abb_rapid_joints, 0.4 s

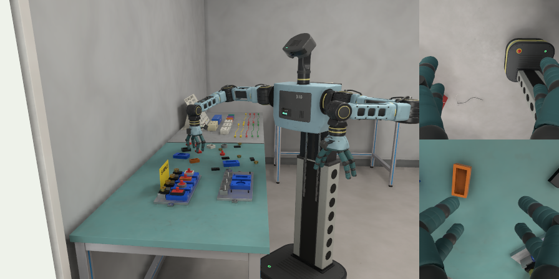R joints 84 88 -96 101 88 -78 -78, 404 -464 104, 0 1 -100, -2 100 1, 66, tips 19 -41 131, 19 41 131, -19 41 131, -19 -41 131. L joints 103 92 -98 119 -88 94 -63, 373 399 199, 0 0 -100, 0 -100 0, 112, tips 19 66 131, 19 -66 131, -19 -66 131, -19 66 131. Torso joints 769. Base. Camera 1418 1036 621, -58 -78 -25, -80 60 -3
T_ROB_R: MoveAbsJ [84.0,88.1,-96.3,101.4,88.0,-77.7,-77.6], vmax, fine, tool0;
T_ROB_R: g_MoveTo 65.8;
T_ROB_R: Set_thumb [18.7,-41.1,130.6];
T_ROB_R: Set_index [18.6,40.9,130.9];
T_ROB_R: Set_middle [-18.6,40.8,131.0];
T_ROB_R: Set_ring [-18.6,-40.8,130.6];
T_ROB_L: MoveAbsJ [103.0,92.2,-98.5,119.0,-88.2,94.2,-63.0], vmax, fine, tool0;
T_ROB_L: g_MoveTo 111.7;
T_ROB_L: Set_thumb [18.6,66.1,131.0];
T_ROB_L: Set_index [18.6,-66.1,131.0];
T_ROB_L: Set_middle [-18.6,-66.1,131.0];
T_ROB_L: Set_ring [-18.6,66.1,131.0];
Set_torso [768.7];
Set_base [0.0,0.0,0.0];

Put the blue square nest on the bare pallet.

T_ROB_R: MoveAbsJ [79.0,87.7,-96.4,75.7,94.2,-72.6,-61.9], vmax, fine, tool0;
T_ROB_R: g_MoveTo 66.0;
T_ROB_R: Set_thumb [18.7,-41.3,130.6];
T_ROB_R: Set_index [18.6,41.4,130.9];
T_ROB_R: Set_middle [-18.6,41.4,131.0];
T_ROB_R: Set_ring [-18.6,-41.1,130.6];
Set_base [-0.2,-0.1,0.0];
